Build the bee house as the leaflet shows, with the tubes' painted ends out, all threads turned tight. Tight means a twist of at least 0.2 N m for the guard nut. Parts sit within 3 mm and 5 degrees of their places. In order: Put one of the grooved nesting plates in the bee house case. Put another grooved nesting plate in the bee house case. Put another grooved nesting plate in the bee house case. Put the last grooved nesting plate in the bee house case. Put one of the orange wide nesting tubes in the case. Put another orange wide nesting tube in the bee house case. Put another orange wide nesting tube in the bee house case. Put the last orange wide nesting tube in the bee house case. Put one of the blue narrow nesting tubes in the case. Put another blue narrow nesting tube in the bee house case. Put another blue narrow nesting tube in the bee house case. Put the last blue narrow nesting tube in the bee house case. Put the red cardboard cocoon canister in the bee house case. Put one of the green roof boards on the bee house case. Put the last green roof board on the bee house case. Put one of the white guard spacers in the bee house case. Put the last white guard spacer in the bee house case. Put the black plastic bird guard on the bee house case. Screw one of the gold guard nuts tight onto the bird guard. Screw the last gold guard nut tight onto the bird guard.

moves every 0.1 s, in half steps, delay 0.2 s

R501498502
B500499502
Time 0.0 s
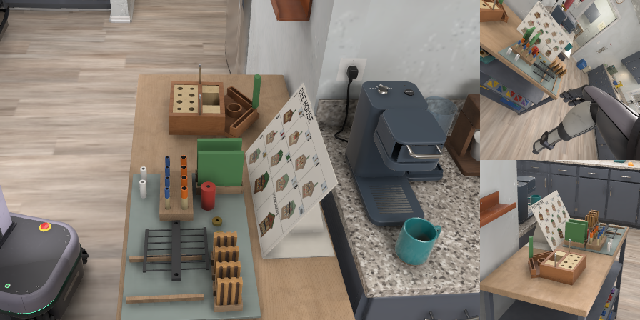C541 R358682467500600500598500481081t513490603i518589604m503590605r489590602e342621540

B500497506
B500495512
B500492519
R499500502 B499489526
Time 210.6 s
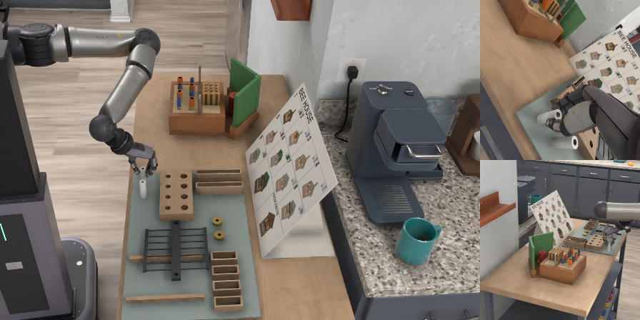C541 R446758533500600499595500532012t513525605i518551606m503549605r490545603e442689588

R496466499i499493498m500497499
R497476497
hold
R499496498
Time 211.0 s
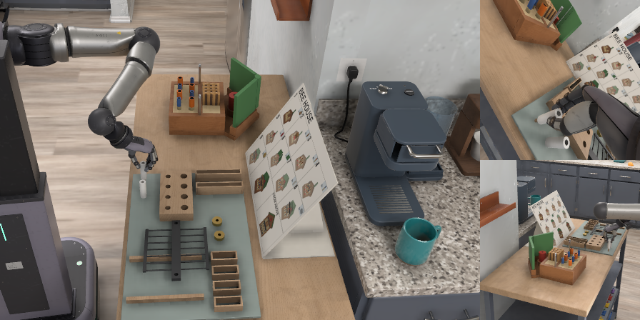C541 R446753533500600499595500532011t513527604i518551606m503550605r490544602e442689590

hold
hold
R500482500
R507464506
R528450525502502499500
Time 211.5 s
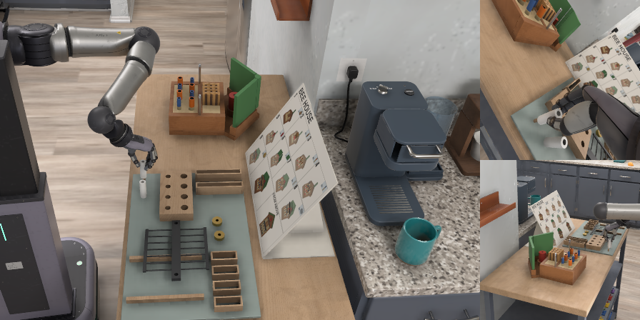C541 R446752533500600499595500532011t513527604i518551606m503550605r490544602e441689590

R550448550502504499500
R571458571
R583468585501504498500
R588474591501504498500i499492497
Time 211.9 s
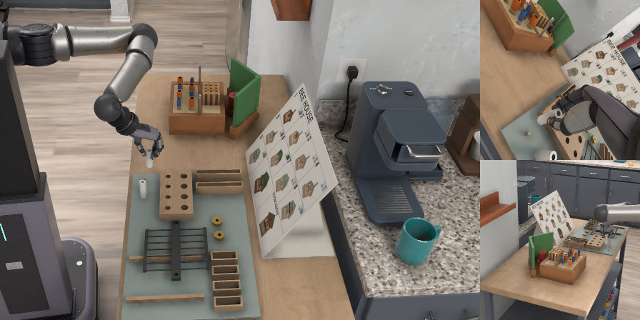C541 R452744539500600500595500531011t513527604i518551606m503550605r490544602e439690597

R591476594502504499500
R591476594502504499500
R591476594502504499500
R589476593501504498500t500511497i500491497
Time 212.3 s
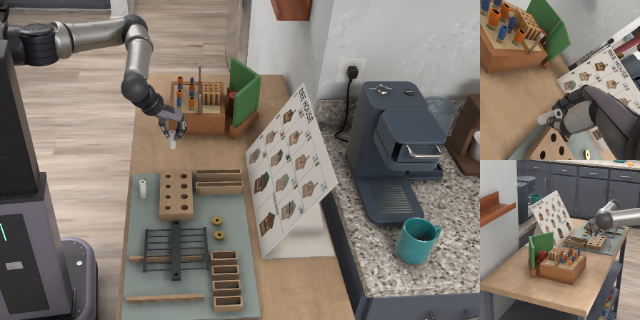C541 R467739555500600500596500529011t513527604i517551606m503549605r490544602e430692614

R587474595501506498500
R581474599t501513496i500490497m501497498
R576472602502506499500m501496498e466504530
R566470607t501513496
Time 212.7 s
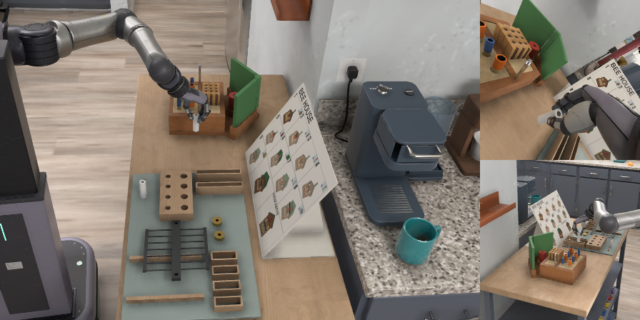C541 R483735571500600501597499526010t512527604i518551606m503550605r490544602e422691623

R559468611502506499500
R544466618
R529464621501506498500
R507462623501504498500e449500533
